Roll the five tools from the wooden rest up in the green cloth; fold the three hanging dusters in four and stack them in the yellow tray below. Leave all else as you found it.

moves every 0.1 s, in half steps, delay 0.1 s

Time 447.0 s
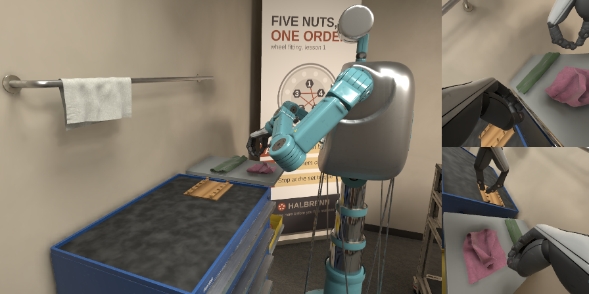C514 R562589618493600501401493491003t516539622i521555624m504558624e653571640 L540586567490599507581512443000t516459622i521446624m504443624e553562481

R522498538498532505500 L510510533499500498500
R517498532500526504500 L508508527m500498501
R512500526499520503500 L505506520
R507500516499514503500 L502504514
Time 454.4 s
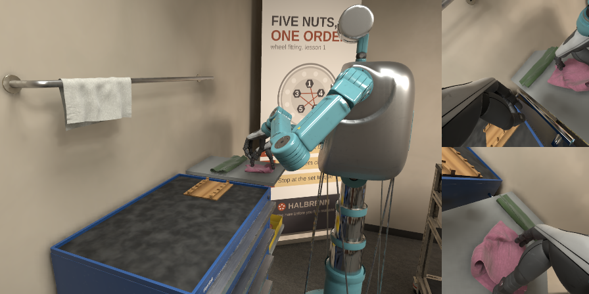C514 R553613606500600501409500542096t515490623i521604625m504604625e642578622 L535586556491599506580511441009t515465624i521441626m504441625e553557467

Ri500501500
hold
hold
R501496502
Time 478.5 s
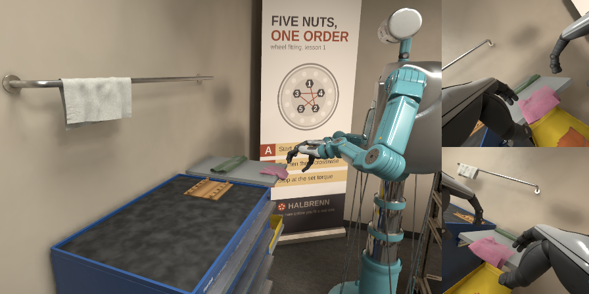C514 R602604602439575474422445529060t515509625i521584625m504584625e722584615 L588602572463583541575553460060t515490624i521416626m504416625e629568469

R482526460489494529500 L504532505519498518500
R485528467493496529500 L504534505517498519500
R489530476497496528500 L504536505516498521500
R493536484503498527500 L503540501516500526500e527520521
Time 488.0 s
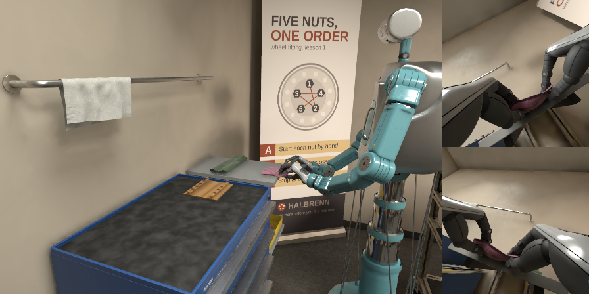C514 R582616599411537474458411520002t515536626i521550625m504554627e693582622 L573616581434545560543588481000t516459623i521445625m504446623e632578489

Ri498482491 Li499517493
hold
hold
Lm500506497
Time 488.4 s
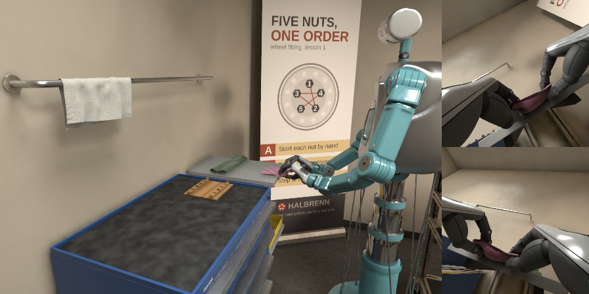C514 R582615599411537474458411520000t515538625i521552626m505553627e693582622 L573616581434545560543588481000t515458622i524447625m504446624e632578489

Lt503478490
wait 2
Re502502490
Re504504480
Re505504476
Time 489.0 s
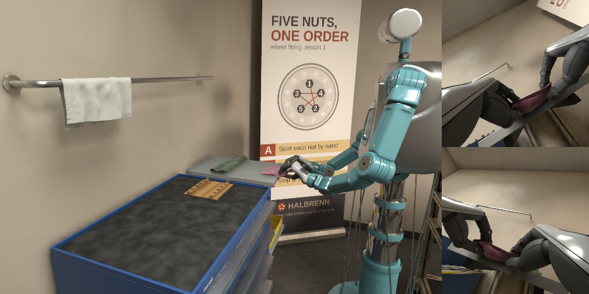C514 R582615599411536474458411520000t515538625i521552626m505553627e693583620 L573616581434545560543588481000t515457622i525447625m504446624e632578489

hold
Re503502488
R500504500499500498500 L500498500
R502502499498500496500 L502496499499500498500
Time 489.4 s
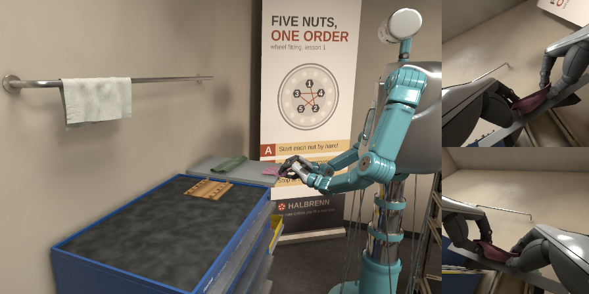C514 R582615599411536474458411520000t515538625i521552626m505553627e694583617 L573616581434545560543588481000t515457622i525447625m504446624e632578489

R504500498498500496500 L503496497
R504500500498500495500 L505494498497500497500
R503496501497500493500 L505492498496500495500
R503492501496500491500 L504488498496500491500
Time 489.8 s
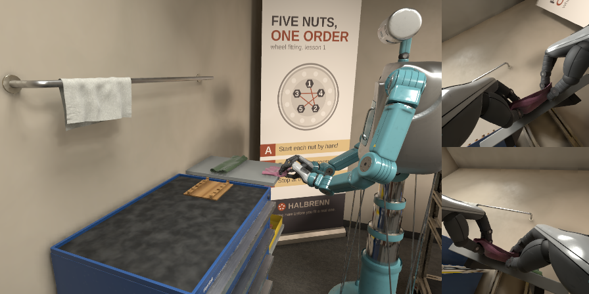C514 R583615599412539473455413521000t515538625i521552626m505553626e696584617 L574615581435548559545587479000t515457622i525447625m504446624e633578487

R502486499494500487500 L501484497494500487500
R500480500493500484500 L497478499493500484500
R498474501491500480500 L496474500491500480500
R497470503489500476500 L498472501490500478500
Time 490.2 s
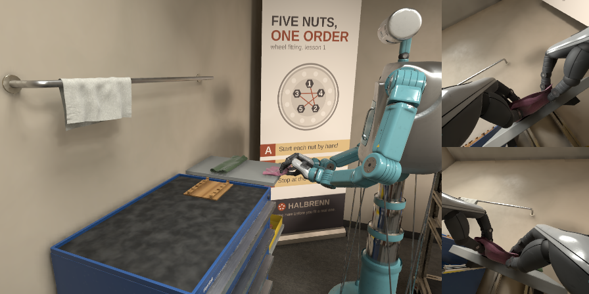C514 R583612598416546471447419524000t515538625i521552626m505552626e702584617 L574611580440557556553581475000t515457622i525447625m504446624e634577482

R497470503489500476500 L498468501489500476500
R499468503489500476500 L498466501489500476500
R498468501489502476500 L496468502489500476500
R498468501489502476500 L498468501489500476500
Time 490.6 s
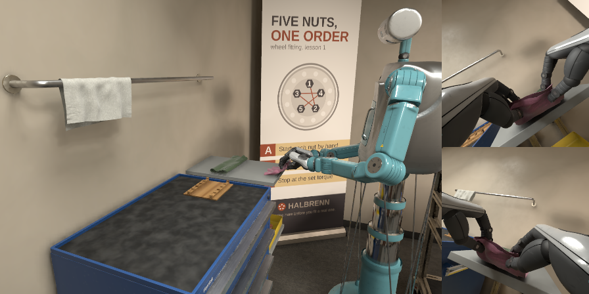C514 R583606599426558467433432531000t515538625i521552626m505552626e705585615 L574605581451570551566569470000t515457622i525447625m504446624e632575479

R500468500490500478500 L500468500487500477500
R503468501490500478500e496498491 L502468499487500477500
R502468499489500476500 L502468499489502476500
R500466500489500476500e486498498 L502468499489502476500
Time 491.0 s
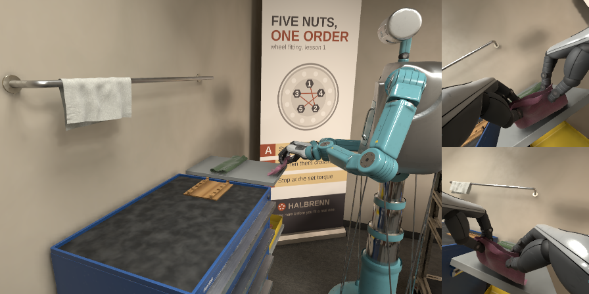C514 R583600598436567462423447536000t515538625i521552626m505552626e704584612 L575599580464582545577554464000t515457622i525447625m504446624e624570478

R502468499490500478500e482500508 L501468497489500476500
R506472499490500478500e482500519 L504472498490500478500
R511476500490500478500e483498525 L508478499490500478500
R514484498491500480500e486498528 L514484496491500480500
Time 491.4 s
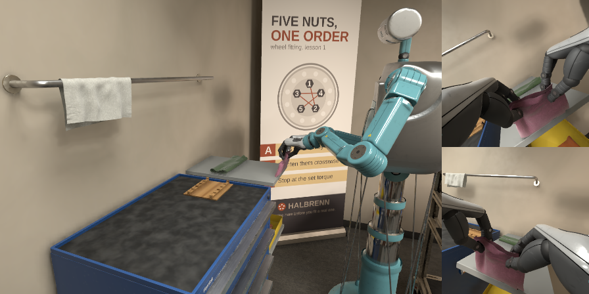C514 R585593598448573457416463539000t515538625i521552626m505552626e701584615 L576593580478589539584538461000t515457622i525447625m504446624e616566479

R515490495492500482500e491498528 L517488494492500482500
R518496496493500485500e495498524 L517494494493500484500
R516498497495500489500e498498521 L515498495494500487500m501507497
R512500497496500491500e497498519 L510500498496500491500
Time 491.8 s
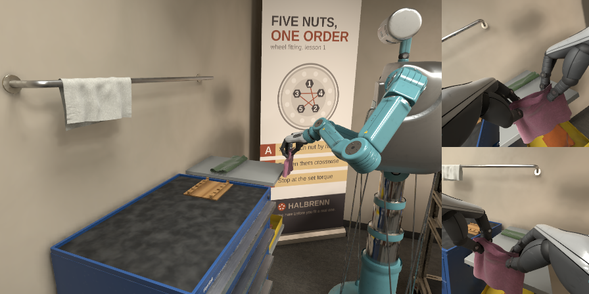C514 R588592597457577452412476541000t515538625i521552626m505552626e700584620 L580591579490594534588524459000t515457622i525447625m504446624e613564480

R506500499498500495500e497498517 L505500498
Li495516493
R502500499 L502500499
hold
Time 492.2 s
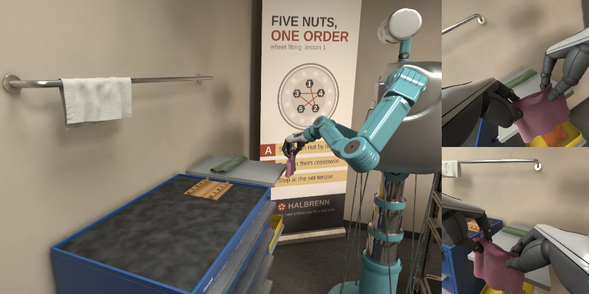C514 R590592596459577451411479542000t515538625i521552626m505552626e699584622 L581591578492594532589521459000t515457622i523446625m504447624e613564480

hold
hold
hold
hold
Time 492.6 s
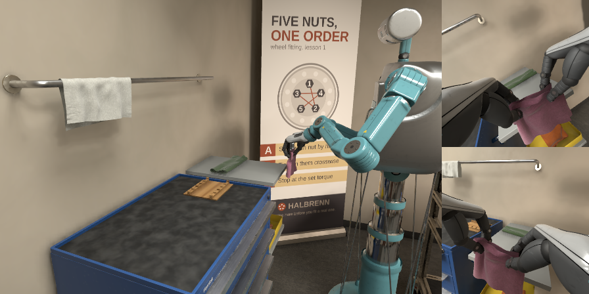C514 R590592596459577451411479542000t515538625i521552626m505552626e699584622 L582591578492594532589521459000t514457622i522446625m504447624e613564480

hold
hold
R501502502
R501508502e499508498 L500508500e505514502
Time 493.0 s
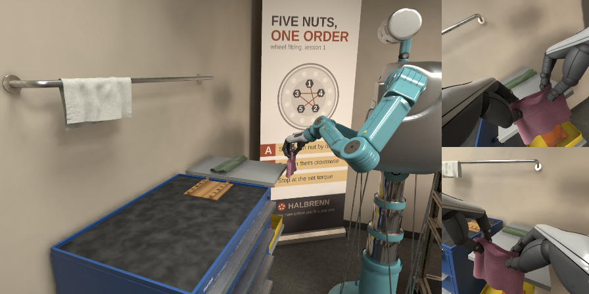C514 R590592596459577451411479542000t515538625i521552626m505552626e699584622 L582591578492594532589521459000t514457622i522446625m504447624e613564480

R501518502e499518494 L500518500e513530505
R500528500499500498500e499528492 L499528498e516544506
R500534500e499536492 L499534498e514552507
R501544502e501544493 L499542498e514558507
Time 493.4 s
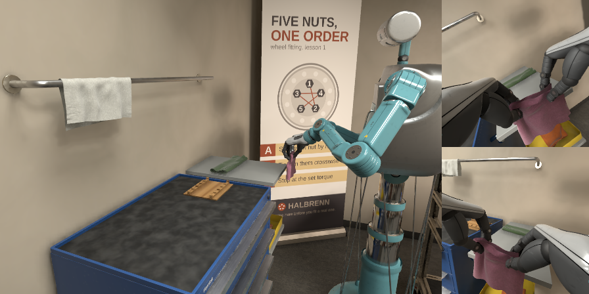C514 R590596596460577451411480542000t515538625i521552626m505552626e699589621 L582596578493594532589521459000t514457622i522446625m504447624e616572481

R501550502e504546494 L500550500499500498500e516560506
R499554503e504544494 L500554500e518560505
R498550501e502544495 L499550498e513554505
R500544500e500544496 L497542499e508552503
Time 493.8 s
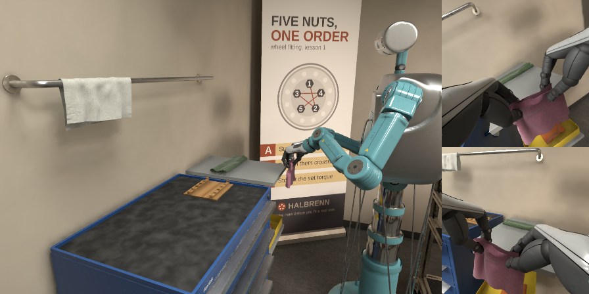C514 R590607596460577451411480542000t515538625i521552626m505552626e700599619 L582607578494595532589520458000t514457622i522446625m504447624e619585482

R501540502e501544497 L497540499e506550504
R501542502e501544497 L500544500e508550503
R501540502e499544498 L500542500e506550504
R501542502e499544498 L500542500e506550504
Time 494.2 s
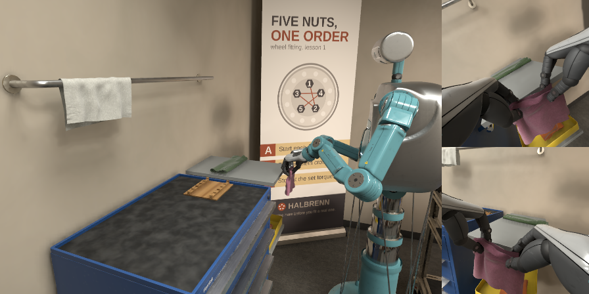C514 R590616596460577451411480542000t515538625i521552626m505552626e700608618 L582616578493595532589520458000t514457622i522446625m504447624e620596483

R500542500e498544496 L500540500e506550504
R500544500e498544496 L499542498e506550504
R501544502e501544497 L499544498e508552503
R501542502e499544498 L500544500e506550504
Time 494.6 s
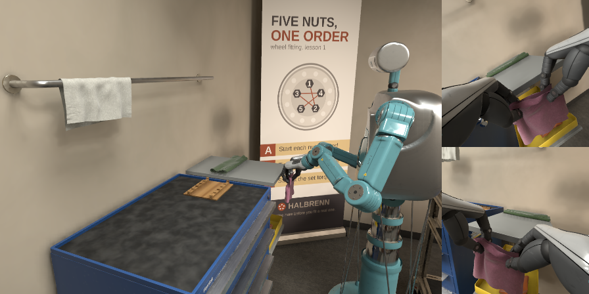C514 R590625596460577451411480542000t515538625i521552626m505552626e700618618 L581625578493595532589520458000t514457622i522446625m504447624e622606484

R501542502e498544496 L500544500e506550504
R500542500e498544496 L499540498e504550505
R500542500e498544496 L499540498e504550505
R500542500e498544496 L500542500e504550505
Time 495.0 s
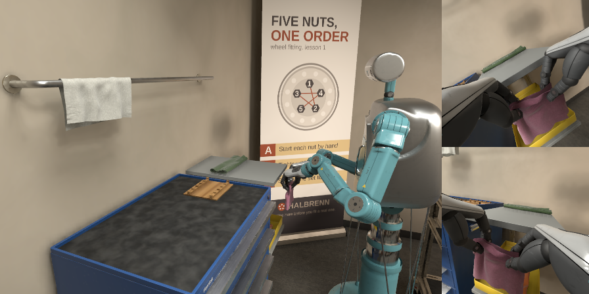C514 R590635596460577451411480542000t515538625i521552626m505552626e700627617 L582634578493595532589520459000t514457622i522446625m504447624e623617485

R501544502e501544497 L500546500e509552505
R501542502e499544498 L499542498e507550506
R500542500e498544496 L499540498e507550506
R500544500e498544496 L500542500e507550506
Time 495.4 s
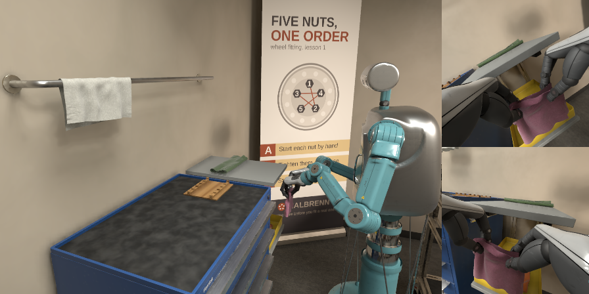C514 R590644596460577451411480542000t515538625i521552626m505552626e700636616 L582643578493595532589520458000t514457622i522446625m504447624e625628486

R501542502e500544496 L500544500e510552507
R501540502e500544496 L500542500e512552508
R501538502e498542495 L499538498e510552508
R500532500e498542495 L499532498e509550509
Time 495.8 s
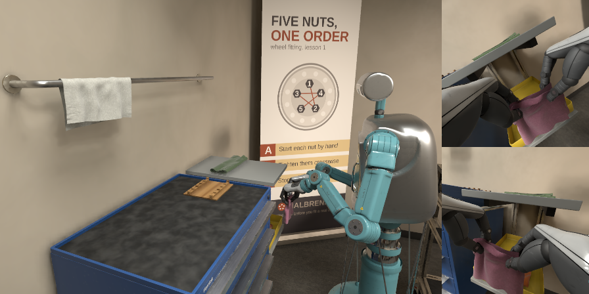C514 R590653596460577451411480542000t515538625i521552626m505552626e700646615 L582652578493595532589520458000t514457622i522446625m504447624e627639487

R500522500e498534495 L499522498e509544511
R500512500e498520495 L500512500e511528510
Re500506496 Le512512508
L502500499501500502500
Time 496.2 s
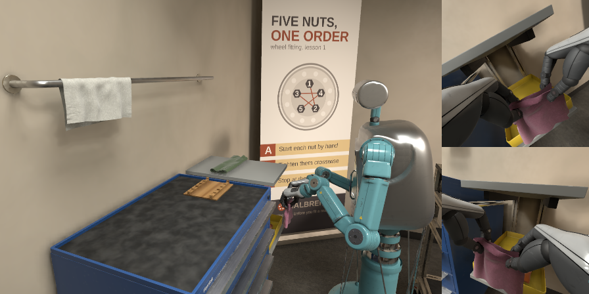C514 R590657596459577451411480542000t515538625i521552626m505552626e699650614 L581656578493595532589520459000t514457622i522446625m504447624e629646490

R501502502
hold
hold
hold
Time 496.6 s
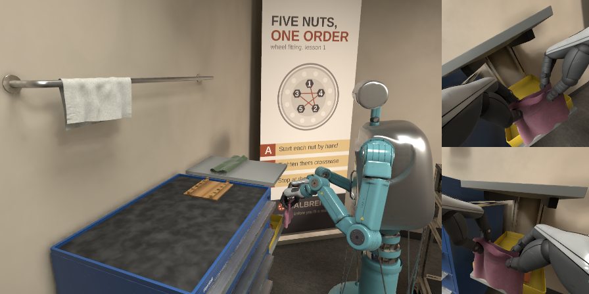C514 R590657596459577451411480542000t515538625i521552626m505552626e699650614 L582656578492594532589521459000t514457622i522446625m504447624e630646489

hold
hold
hold
hold
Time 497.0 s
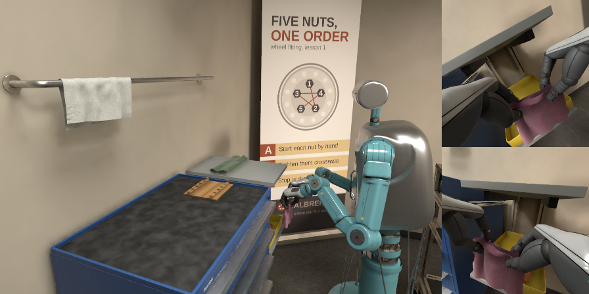C514 R590657596459577451411480542000t515538625i521552626m505552626e699650614 L582656578493594532589521459000t514457622i522446625m504447624e630646489

R497502503501500502500 L495500502
R492502506e494502520 L491502504
R484504509502500504500e487502530 L484504507502500504500
R477504513502500505500e483502534 L477506513502500505500
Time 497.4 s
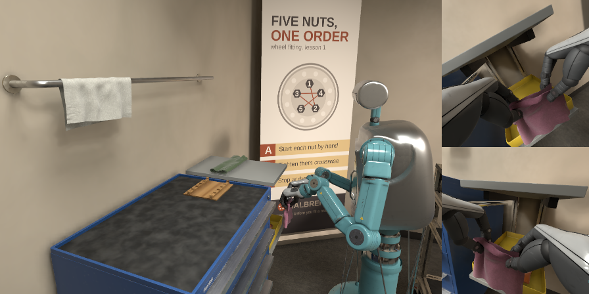C514 R589657597459577451412479542000t515538625i521552626m505552626e698651617 L580656579492594532589521459000t514457622i522446625m504447624e629646490

R471506518503500507500e477500541 L468508517502500505500
R463506521503500507500e471498548 L461508520503500507500
R458508523503500507500e468496552 L458510523504500509500
R456510524504500509500e467494552 L456510524504500509500
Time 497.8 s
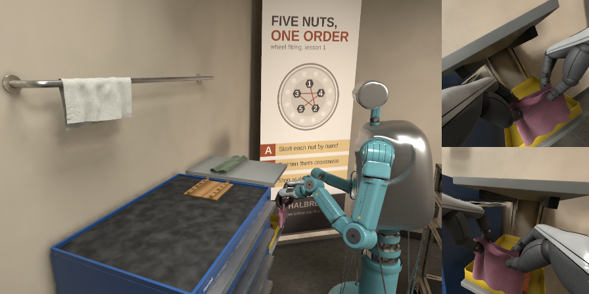C514 R582658601455576453413473541000t515538625i521552626m505552626e693650626 L573658583488593534587526459000t514457622i522446625m504447624e626646493

R454510525505500511500e468492550 L456510524504500509500
R454510525504500509500e467490543 L456510524504500509500
R456510524504500509500e468490532 L456512524504500509500
R456510524504500509500e469492518 L455514522504500509500
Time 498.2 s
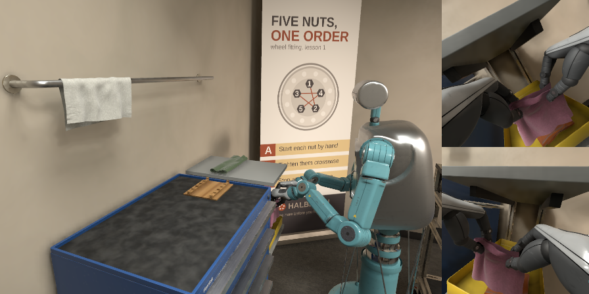C514 R572660606450574456415466540000t515538625i521552626m505552626e686648635 L564660588482591537585533460000t514457622i522446625m504447624e622646497

R456512524504500509500 L455514522504500509500
R455514522504500509500 L455516522504500509500
R455516522504500509500 L455516522504500509500
R457518522504500509500 L456518520504500509500
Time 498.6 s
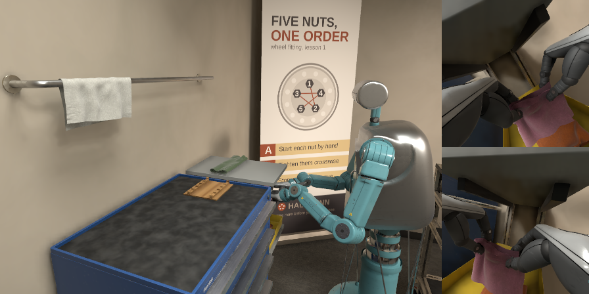C514 R562663611445572458417460538000t515538625i521552626m505552626e679647637 L554663593476589539583539461000t514457622i522446625m504447624e619645502

R456518520503500507500 L456518520504500509500
R456518520503500507500 L456520520504500509500
R456516520503500507500 L456518520503500507500
R459516521502500505500 L458516519502500505500
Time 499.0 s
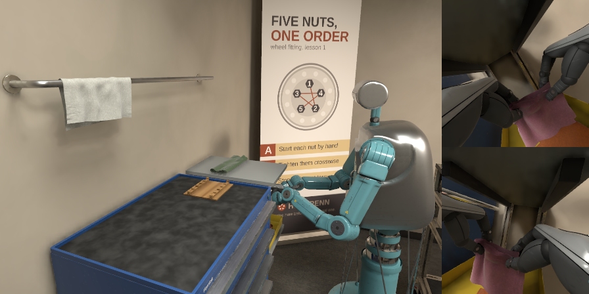C514 R553667615441570460419454537000t515538625i521552626m505552626e671644638 L545667598471586542581545462000t514457622i522446625m504447624e616645507

R458512519502500505500 L458512519502500505500
R460510518 L458510519
R460510518 L460510518
R462510517501500502500 L462510517503500501500
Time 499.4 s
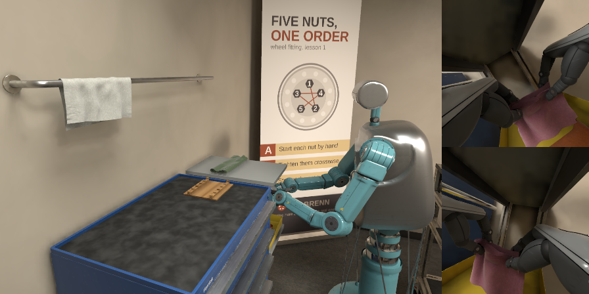C514 R544670619439569460421451536000t515538625i521552626m505552626e662640640 L536670602469585543579548462000t514457622i522446625m504447624e611643514

R463508519 L464508516
R465506516 L465506516501500502500
R471504513 L471506513
R477504513 L478504510
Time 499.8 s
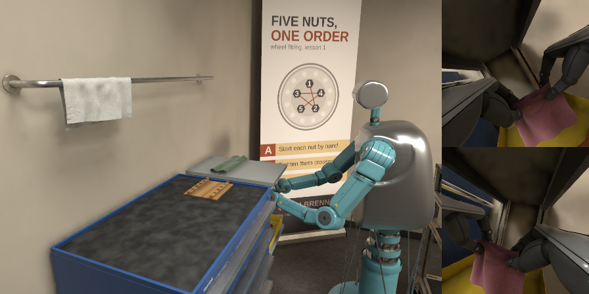C514 R536671623439568460421450536000t515538625i521552626m505552626e653634641 L528672606468584543579549463000t514457622i522446625m504447624e607640519

R484504509 L484502507
R490502507501502502500 L489502505
hold
hold
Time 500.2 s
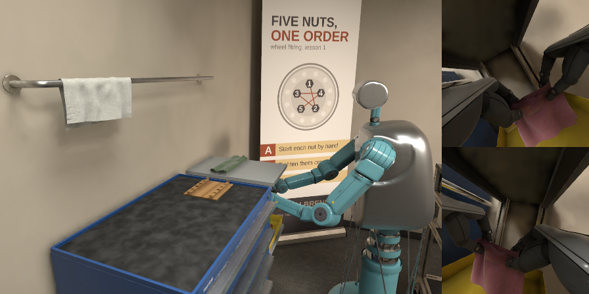C514 R533672625438568461422449537000t515538625i521552626m505552626e650632640 L525672607468584543579549463000t514457622i522446625m504447624e605638521

hold
hold
hold
hold
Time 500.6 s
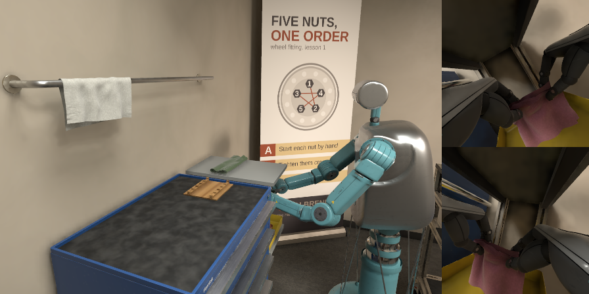C514 R533672625438568461422449537000t515538625i521552626m505552626e650632640 L525672607468584543579549463000t514457622i522446625m504447624e605639521

hold
hold
hold
hold
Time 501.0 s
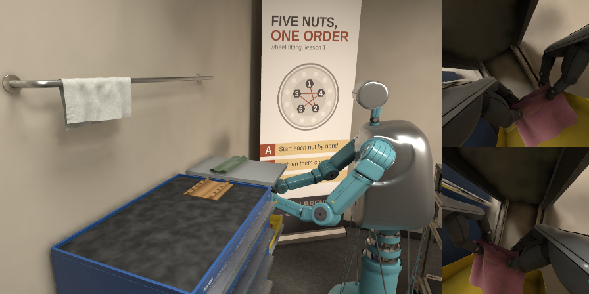C514 R533672625438568461422449537000t515538625i521552626m505552626e650632640 L525672607468584543579549463000t514457622i522446625m504447624e605639521

hold
R500502500 L500502500
R503506501 L503504501501500502500
R506510504 L506508504
R509514505499500498500 L509514505
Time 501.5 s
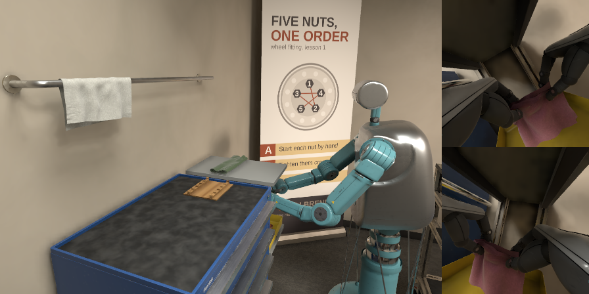C514 R533673625438568461422449537000t515538625i521552626m505552626e651632640 L525673607467584544578550463000t514457622i522446625m504447624e606639521

R511516506 L511516506
R513520505 L514518507
R517520503 L515518504
R518518501499500498500 L516518502
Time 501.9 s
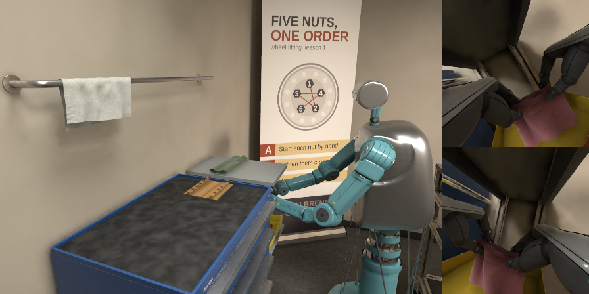C514 R536676626438568461422450537000t515538625i521552626m505552626e652633641 L528676609467584544578550463000t514457622i522446625m504447624e609640523

R518516496 L518516496499498498500
R520514495498500496500 L520514495e511508491
R521514493 L521514493498500496500e509508485
R518514492498500496500 L520514491e511508486
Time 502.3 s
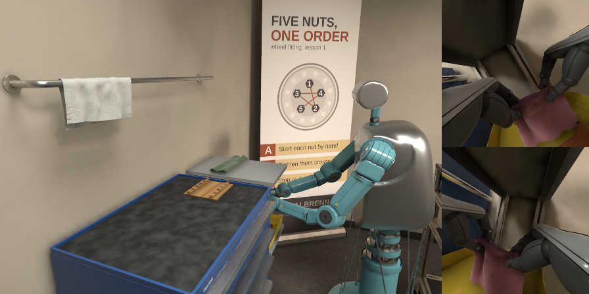C514 R540680625440569460421452537000t515538625i521552626m505552626e656636641 L532680608468584543579549463000t514457622i522446625m504447624e612642522

R519514489498500496500 L519514489498500496500
R520512491498498496500 L520514491498500496500
R520516491498500495500 L518514492498500495500
R518516492498500495500 L518516492498500495500
